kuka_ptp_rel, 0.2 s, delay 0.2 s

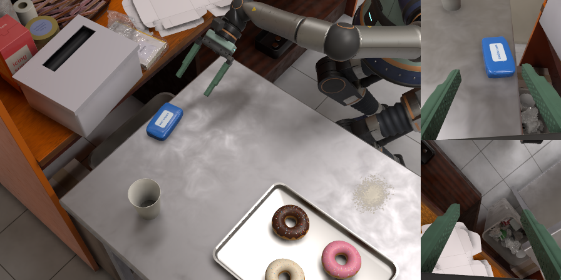R joints 138 19 -98 87 -46 100 -111, 358 -54 198, 0 0 -100, 0 100 0, 80. L joints 111 16 -119 69 56 -84 -69, 673 253 84, 62 62 -49, 76 -63 15, 80. Torso joints 125. Camera 644 1178 1225, 0 -55 -84, -100 6 -4

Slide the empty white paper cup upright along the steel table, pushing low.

L: PTP_REL {A1 -3.76, A2 -3.40, A3 -1.02, A4 -7.38, A5 -1.00, A6 1.92, A7 -2.74}
